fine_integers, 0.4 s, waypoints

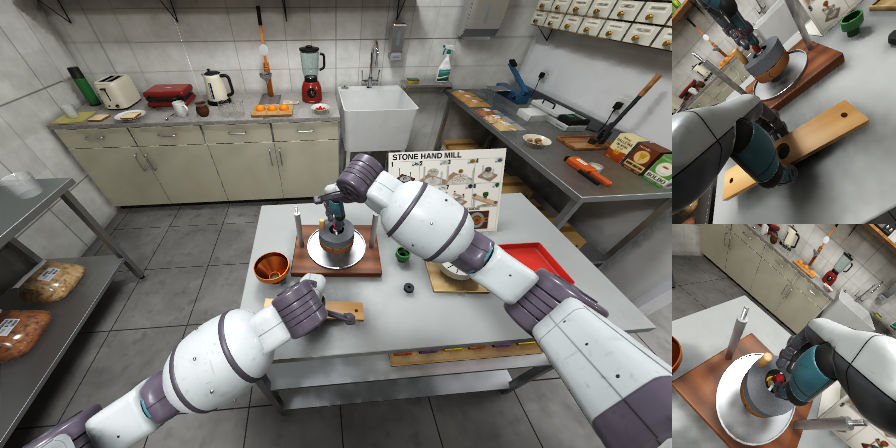R 704 5 150, -1 0 -100, 96 29 -1, 24, tips 21 35 153, 34 80 155, 9 81 154. L 478 66 21, 0 8 -100, -100 0 0, 48, tips 21 -22 153, 34 -90 154, 9 -90 154. Base. Head 1 44. Camera 131 1 687, 72 1 -69, 1 -100 0
70438,502,15034,-18688,-25178,103,2446,2131,3538,15278,3372,7975,15460,887,8073,15411,47760,6638,2124,-21829,21832,870,4767,2129,-2171,15304,3365,-8972,15432,896,-8983,15413,0,0,0,92,7667

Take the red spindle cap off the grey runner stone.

70516,544,13227,-18702,-25182,71,1333,2134,3982,15277,3373,7173,15463,886,7445,15412,47772,6650,2007,-21836,21863,1006,5044,2124,-2180,15290,3367,-9168,15425,894,-9264,15421,-13,2,0,88,7664
